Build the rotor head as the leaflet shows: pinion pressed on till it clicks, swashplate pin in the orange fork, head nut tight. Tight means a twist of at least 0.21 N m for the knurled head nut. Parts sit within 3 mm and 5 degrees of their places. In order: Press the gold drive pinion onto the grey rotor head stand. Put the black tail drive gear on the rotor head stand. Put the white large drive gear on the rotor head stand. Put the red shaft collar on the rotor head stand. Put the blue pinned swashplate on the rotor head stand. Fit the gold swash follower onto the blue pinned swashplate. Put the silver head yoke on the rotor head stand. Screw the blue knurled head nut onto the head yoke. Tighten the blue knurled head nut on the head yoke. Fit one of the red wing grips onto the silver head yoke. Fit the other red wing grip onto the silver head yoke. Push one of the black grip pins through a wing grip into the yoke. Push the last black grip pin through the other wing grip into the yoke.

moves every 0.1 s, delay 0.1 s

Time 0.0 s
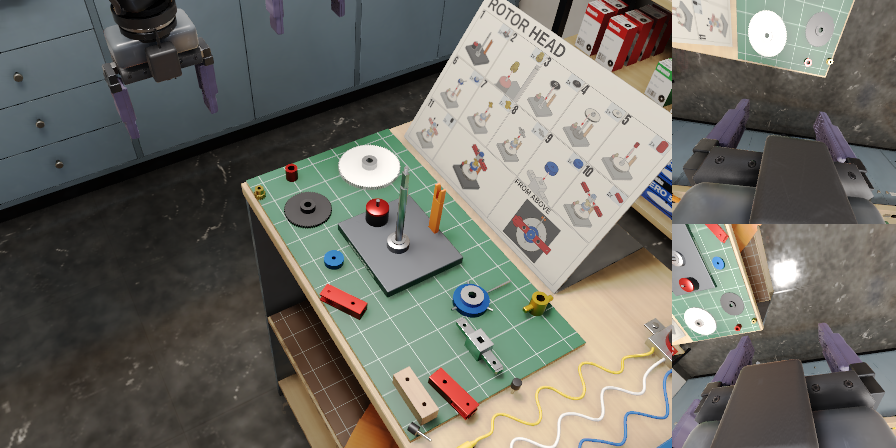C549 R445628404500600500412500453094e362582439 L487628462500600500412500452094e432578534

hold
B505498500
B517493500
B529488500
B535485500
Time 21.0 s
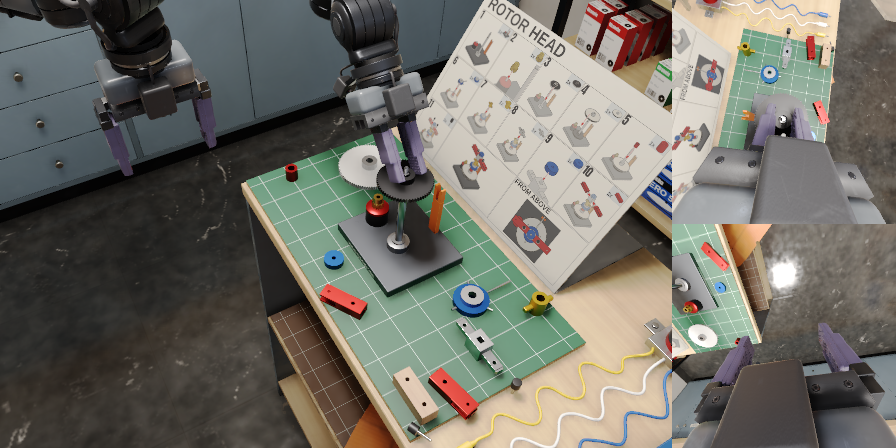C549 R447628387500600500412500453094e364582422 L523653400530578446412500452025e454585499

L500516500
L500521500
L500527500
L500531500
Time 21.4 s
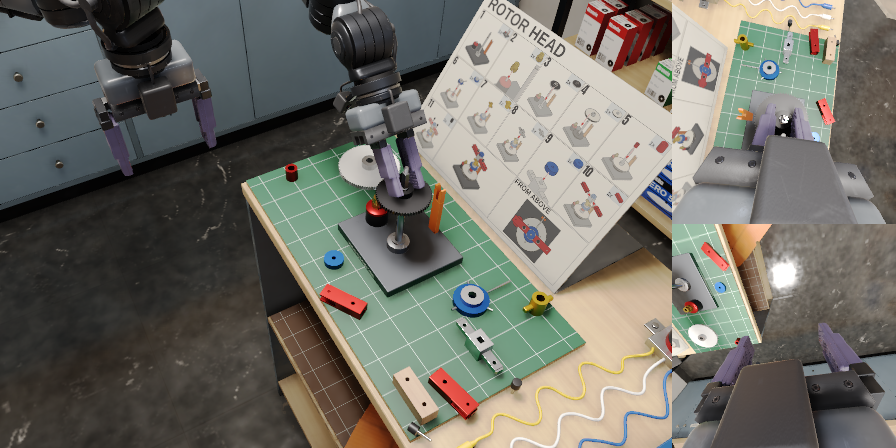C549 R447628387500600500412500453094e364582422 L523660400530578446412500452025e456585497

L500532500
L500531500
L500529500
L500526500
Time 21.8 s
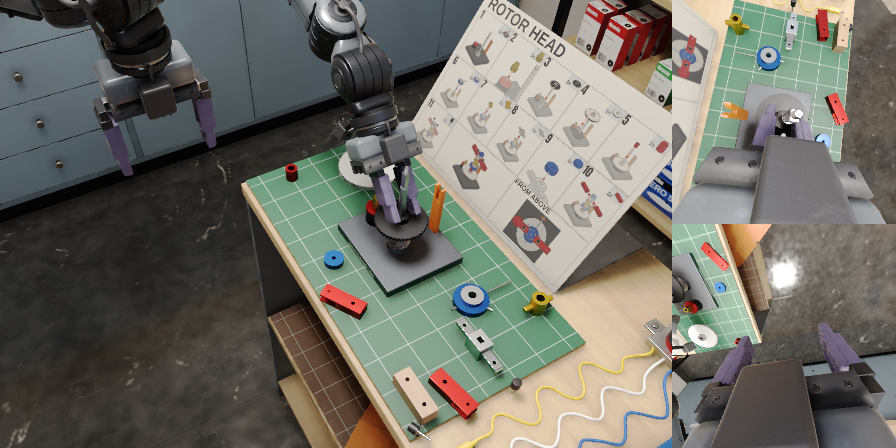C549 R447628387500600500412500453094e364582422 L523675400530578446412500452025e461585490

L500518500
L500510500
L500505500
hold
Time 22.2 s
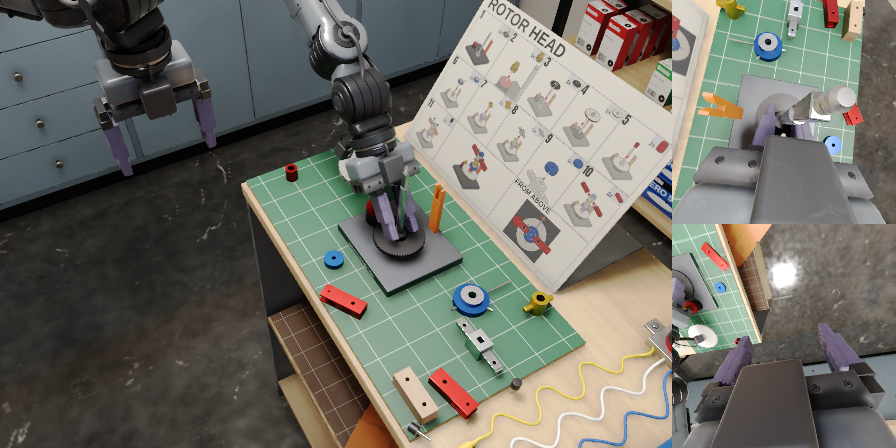C549 R447628387500600500412500453094e364582422 L523682400530578446412500452025e463585487

hold
L500500500500500500511
hold
hold
hold
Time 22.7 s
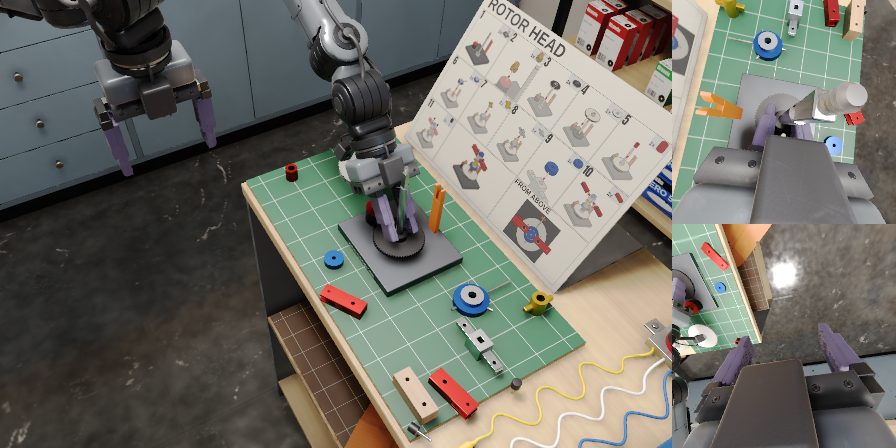C549 R447628387500600500412500453094e364582422 L523683400530578446412500452036e463584487

hold
hold
L497492507500500500506
L494483517
L492479530
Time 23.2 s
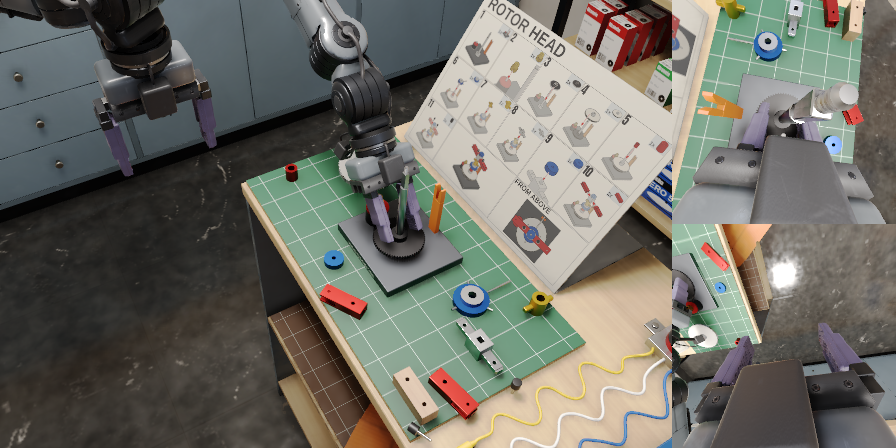C549 R447628387500600500412500453094e364582422 L523680402530578446412500452042e460585492

L492479538
L492488545e479495539
L491499549
L491507550
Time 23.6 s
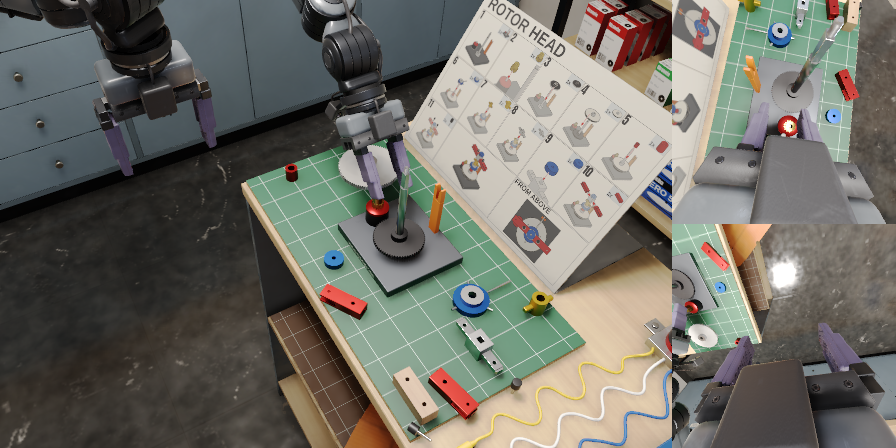C549 R447628387500600500412500453094e364582422 L519673420530579446412500452042e451583510

L492510551
L492511549500500501500
L492512546
L495514532
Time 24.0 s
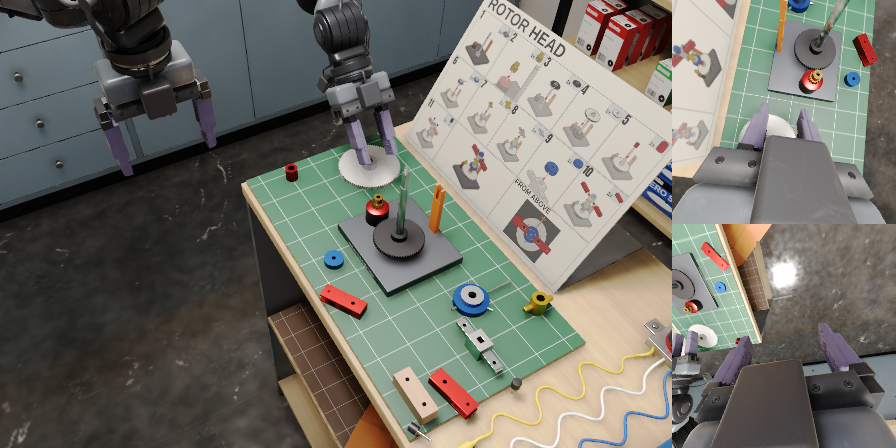C549 R447628387500600500412500453094e364582422 L515678442529579446412500452042e448579522

L497514517
L499509505
hold
hold
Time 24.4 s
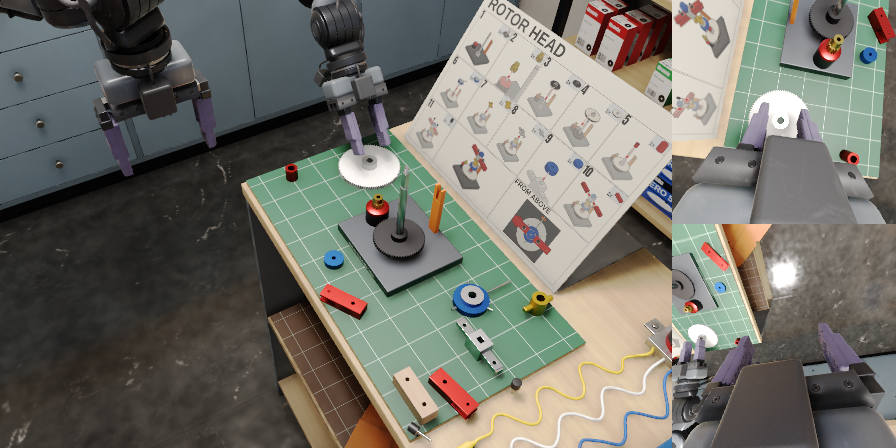C549 R447628387500600500412500453094e364582422 L514682449529579446412500452042e449579523

hold
L500507500
L500514500
L500514500
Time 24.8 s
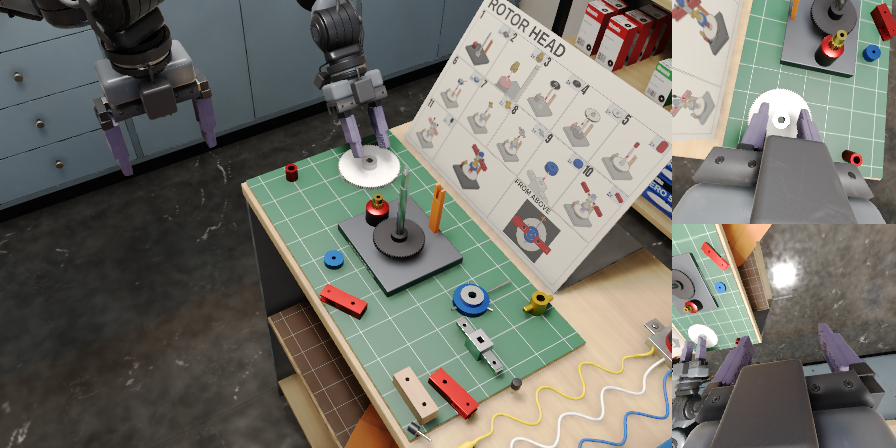C549 R447628387500600500412500453094e364582422 L514685449529579446412500452042e449579522

L500511500
L500510501
L500509500
L500505500
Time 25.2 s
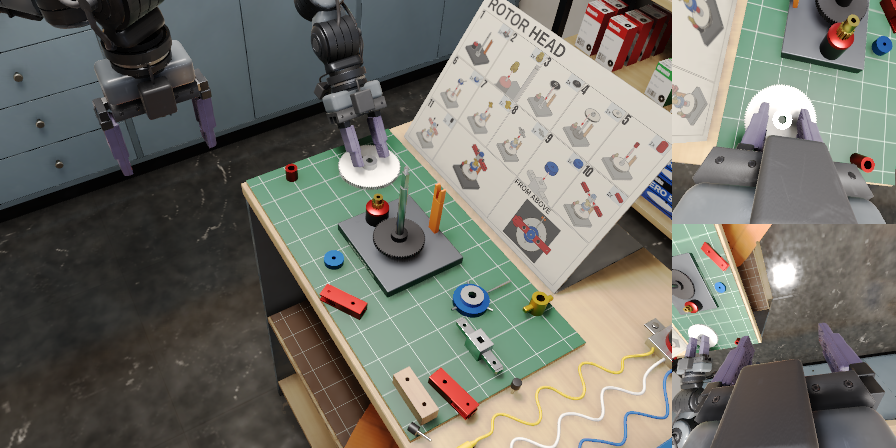C549 R447628387500600500412500453094e364582422 L514690449529579446412500452042e452580518

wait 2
L500500500500500500460
L500500500500500500460
L500500500500500500460
hold
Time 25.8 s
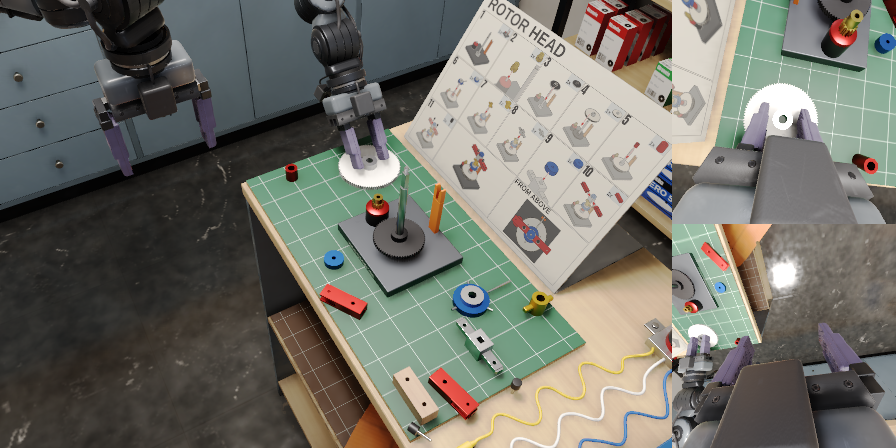C549 R447628387500600500412500453094e364582422 L514690449529579446412500452038e452580518

L500500500500500500462
hold
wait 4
L500488498
L501475494
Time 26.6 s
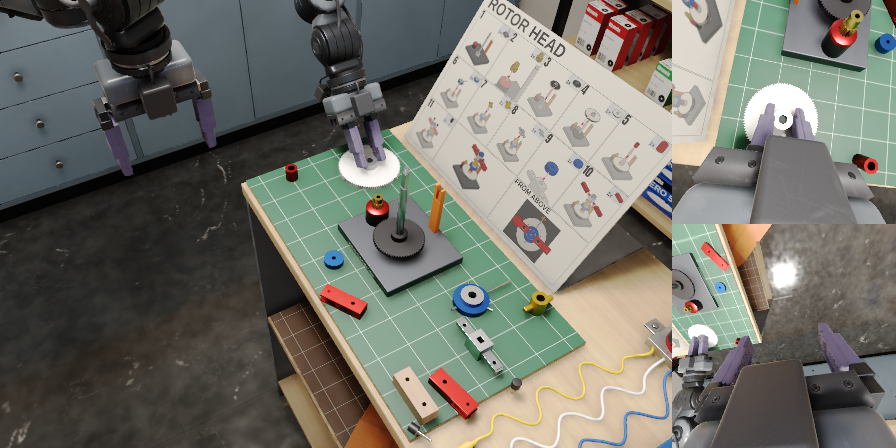C549 R447628387500600500412500453094e364582422 L514690449529579446412500452027e451580519

L503464488
L505456480
L505452476e488497505
L505452475
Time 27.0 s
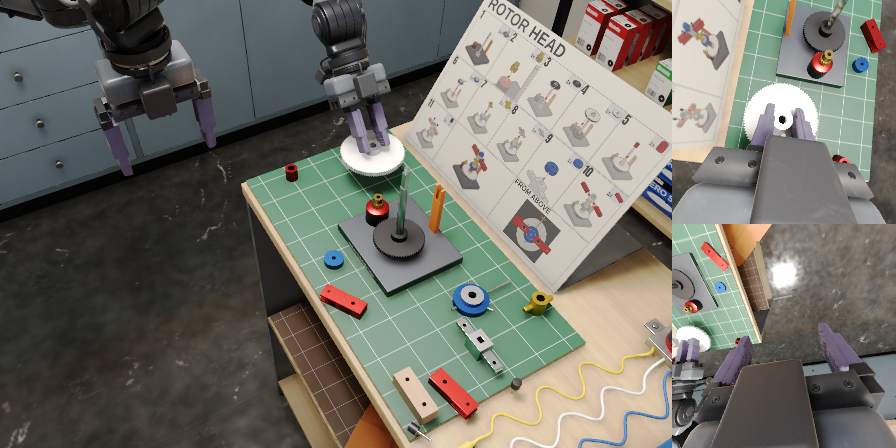C549 R447628387500600500412500453094e364582422 L515673442529579446412500452027e446578524

L505452475
L505453475
L505454473
L506457469
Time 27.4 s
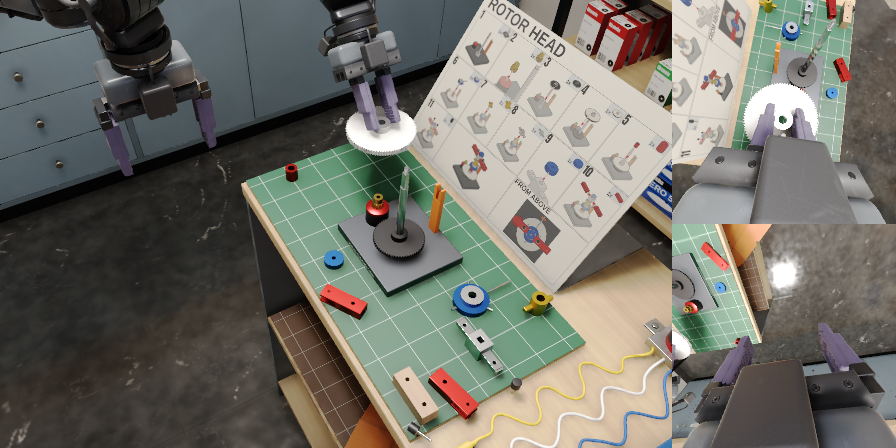C549 R447628387500600500412500453094e364582422 L517651431529579446412500452027e445578523

L508466462
L509477454
L510488450
L510497452
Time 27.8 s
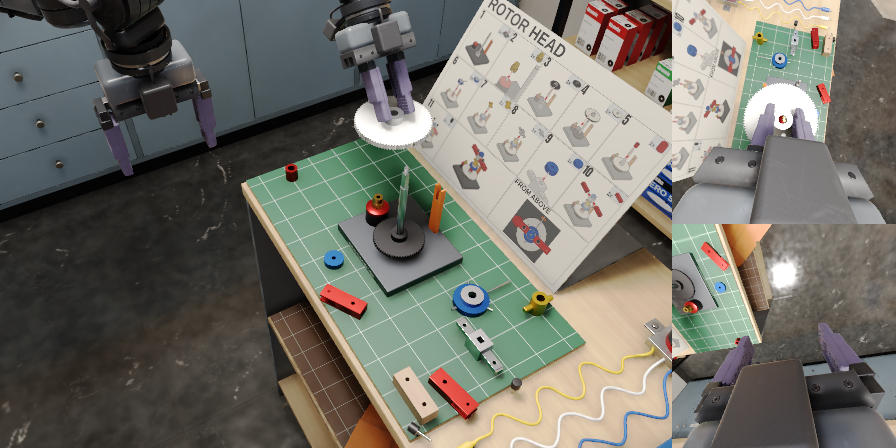C549 R447628387500600500412500453094e364582422 L521638413529579446412500452027e452583511

L507505466
L503509481
L501507493
hold
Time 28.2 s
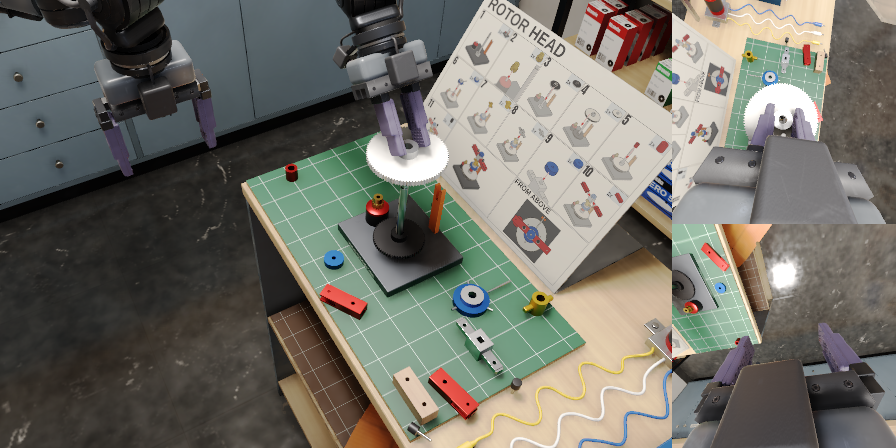C549 R447628387500600500412500453094e364582422 L523641400529579446412500452027e457584503

L500500500
hold
hold
hold
L500505500
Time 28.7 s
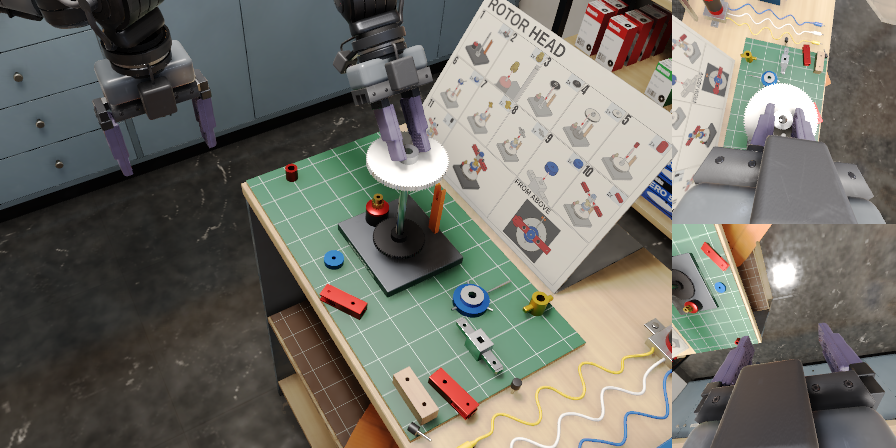C549 R447628387500600500412500453094e364582422 L523641400529579446412500452027e457584503

L500510501
L500512501
L501512500
L501512499
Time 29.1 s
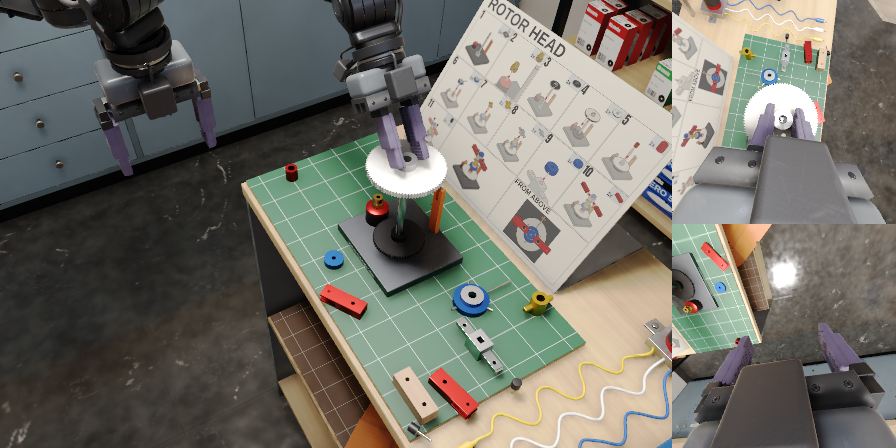C549 R447628387500600500412500453094e364582422 L523645400529579446412500452027e457584503

L500512500
L500513501
L500512500
L500512500
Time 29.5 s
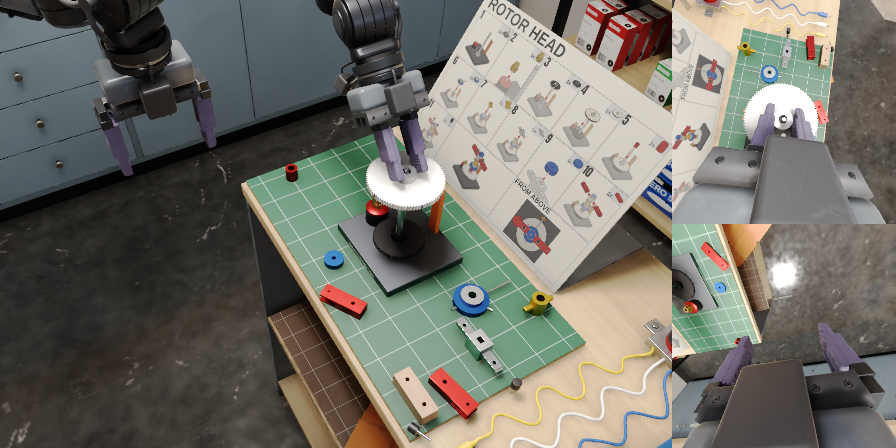C549 R447628387500600500412500453094e364582422 L523652400529579446412500452027e458584501

L500514500
L500520500
L500526500
L500530500
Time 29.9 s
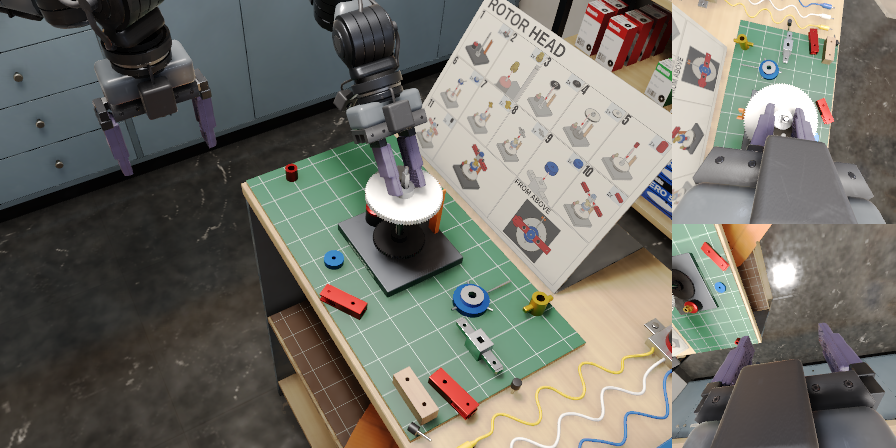C549 R447628387500600500412500453094e364582422 L523661400529579446412500452027e460584499

L500532500
L500531500
L500528500
L500520500
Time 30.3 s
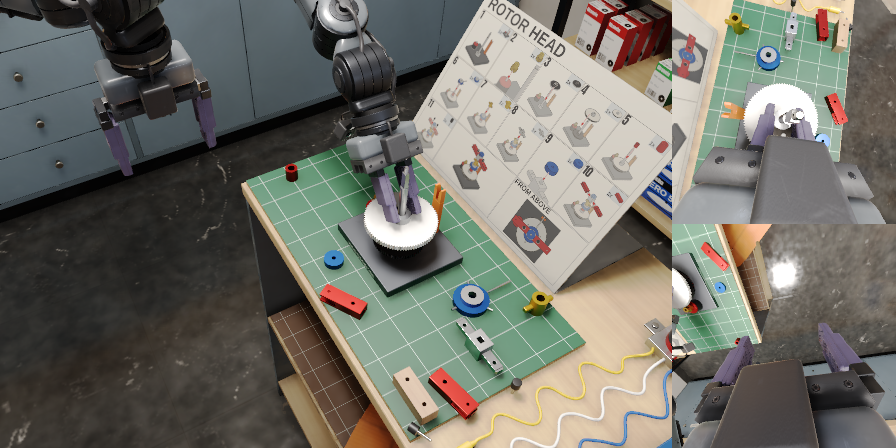C549 R447628387500600500412500453094e364582422 L523675400529579446412500452027e463585493

L500511500
L500504500
hold
hold
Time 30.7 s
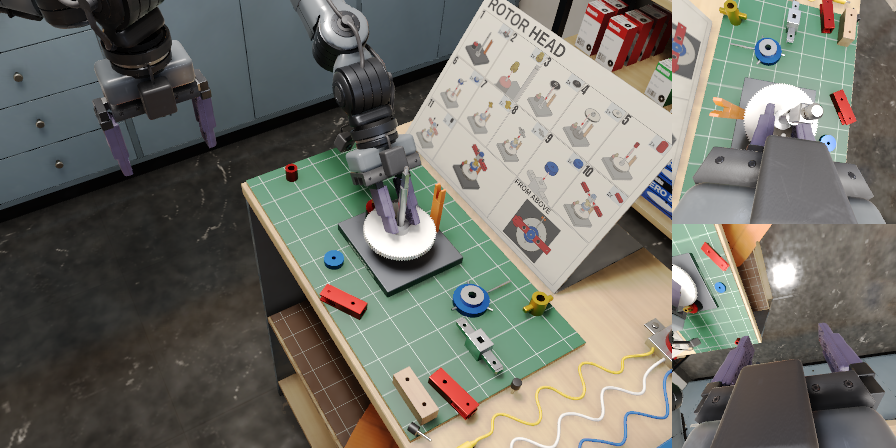C549 R447628387500600500412500453094e364582422 L523678400529579446412500452027e464584491

L500500500500500500511
hold
hold
hold
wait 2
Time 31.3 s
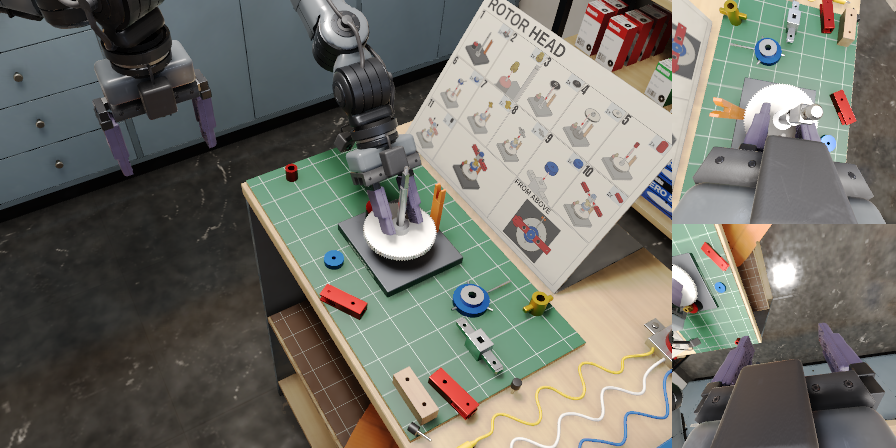C549 R447628387500600500412500453094e364582422 L523678400529579446412500452038e464584491

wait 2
L496491507
L491482514500500500497
L484483522
L477487526
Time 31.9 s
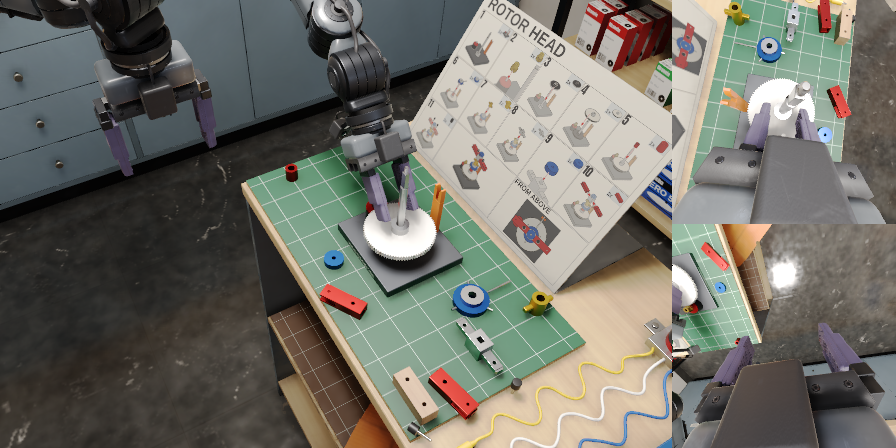C549 R447628387500600500412500453094e364582422 L520672406529579446412500452038e458584500

L469497531e470496532
L463506535
L460510536
L460510535
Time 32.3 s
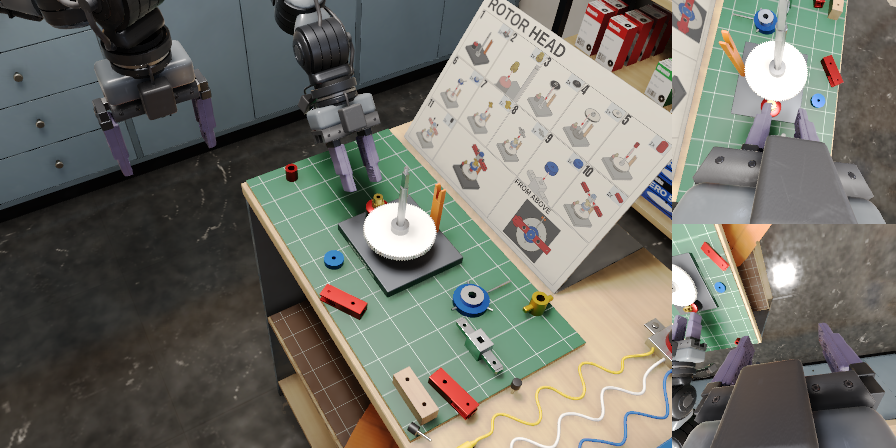C549 R447628387500600500412500453094e364583422 L504673421529579446412500452035e445582514

L461510535
L460510534
L461510534
L464510532
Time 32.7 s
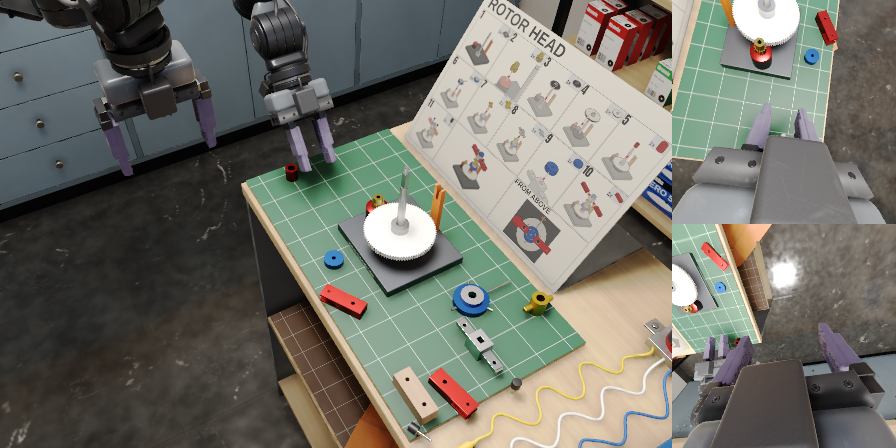C549 R447628387500600500412500453094e364583422 L487677436529579446412500452035e434576525

L475513523
L486514512
L495509504
hold
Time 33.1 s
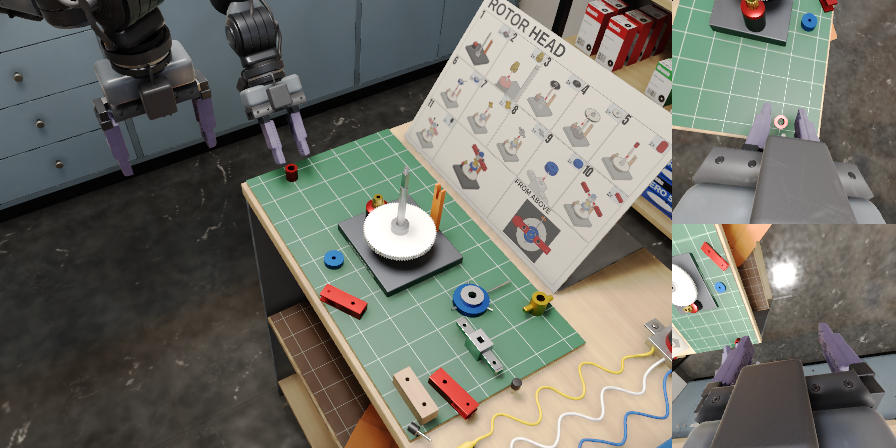C549 R447628387500600500412500453094e364583422 L479682443529579446412500452035e431574527

hold
hold
hold
L500507500
L500514500
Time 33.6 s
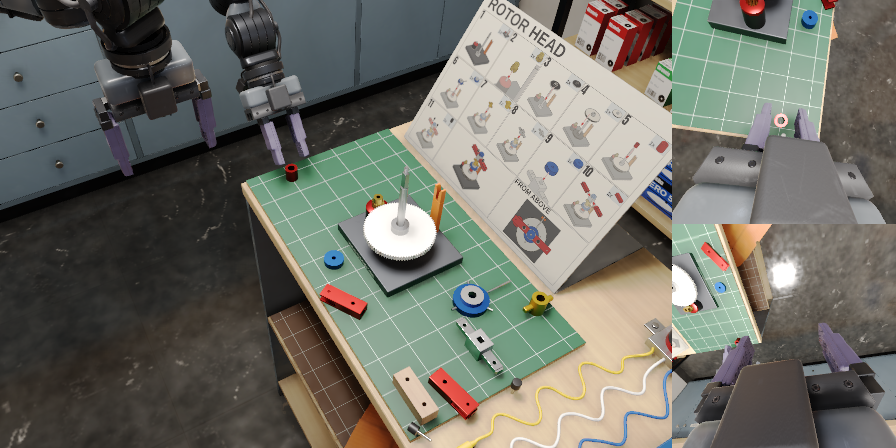C549 R447628387500600500412500453094e364583422 L479684443529579446412500452035e432574526

L500515500
L500512500
L500511500
L500510500
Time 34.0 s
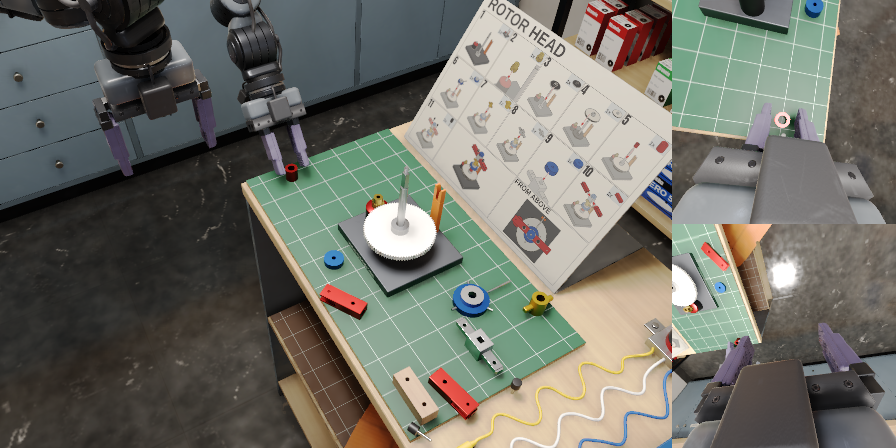C549 R447628387500600500412500453094e364583422 L479690443529579446412500452035e434577523

L500506501
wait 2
L500500499500500500465
L500500500
hold
